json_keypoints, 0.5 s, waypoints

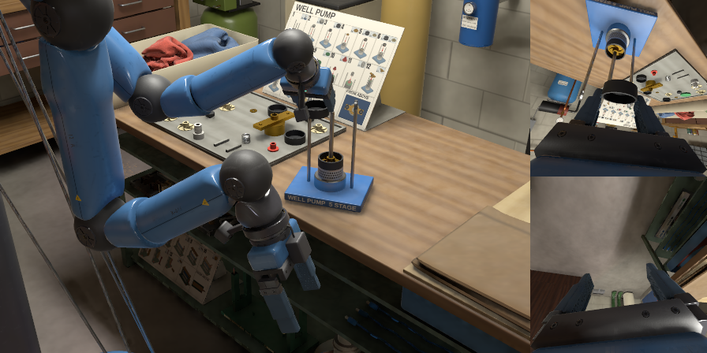R 293 -495 133, 24 -27 -93, 75 66 0, 94. L 583 -67 247, 51 45 -73, -67 74 -1, 57. Base. Camera -105 -1170 794, 40 78 -49, 89 -46 -2
{"right": {"points": [264.3, -462.8, 245.1, 250.6, -533.3, 133.3, 335.9, -457.6, 133.3]}, "left": {"points": [521.8, -120.9, 335.3, 557.4, -38.5, 246.9, 608.7, -95.3, 247.7]}, "base": [0.0, 0.0, 0.000]}

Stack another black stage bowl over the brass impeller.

{"right": {"points": [264.2, -462.4, 245.4, 250.5, -532.8, 133.6, 335.8, -457.2, 133.6]}, "left": {"points": [574.6, -107.4, 332.4, 610.0, -26.4, 243.5, 658.7, -80.1, 243.6]}, "base": [-0.1, 0.0, 0.000]}
